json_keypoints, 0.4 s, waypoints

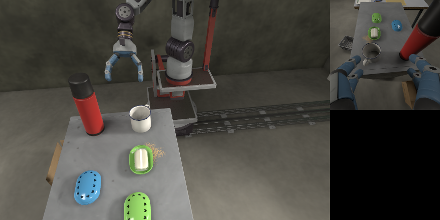R 697 -297 180, 70 -10 -71, -8 -100 6, 110, tips 18 -63 147, 18 63 146, -18 63 146, -18 -63 147. Base. Camera 1449 -222 685, -73 8 -68, 12 99 -1
{"arm": {"points": [613.8, -285.6, 265.2, 702.3, -232.8, 175.9, 692.6, -361.7, 184.1], "thumb": [18.4, -62.7, 146.9], "index": [18.4, 62.8, 146.4], "middle": [-18.4, 62.8, 146.4], "ring": [-18.4, -62.9, 146.7]}, "base": [0.0, 0.0, 0.000]}

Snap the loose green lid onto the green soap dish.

{"arm": {"points": [756.1, -267.6, 263.7, 840.2, -202.2, 178.9, 842.4, -331.3, 179.8], "index": [18.4, 62.6, 145.9], "middle": [-18.4, 62.6, 145.9], "ring": [-18.4, -62.8, 146.8]}, "base": [0.0, 0.1, 0.000]}
